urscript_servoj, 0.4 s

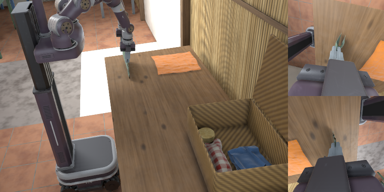R joints -34 58 17 82 9 28 116, 399 56 142, -11 1 -99, -99 -1 11, 3. L joints 19 45 33 87 -6 22 77, 395 311 143, -12 0 -99, 99 -1 -12, 3. Torso joints 885. Base. Camera 273 -1733 1011, 10 83 -54, 98 -17 -8
servoj([-0.5883, 1.0087, 0.2996, 1.4285, 0.1502, 0.4960, 2.0190]) # right
rq_move(247) # right
servoj([0.3231, 0.7932, 0.5697, 1.5151, -0.1062, 0.3773, 1.3434]) # left
rq_move(247) # left
set_torso([0.885])
set_base([0.000, 0.000, 0.0000])

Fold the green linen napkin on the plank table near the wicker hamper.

servoj([-0.6142, 0.9163, 0.3198, 1.5218, 0.2107, 0.5376, 1.9909]) # right
rq_move(239) # right
servoj([0.3403, 0.6994, 0.5851, 1.6086, -0.1557, 0.4302, 1.3722]) # left
rq_move(241) # left
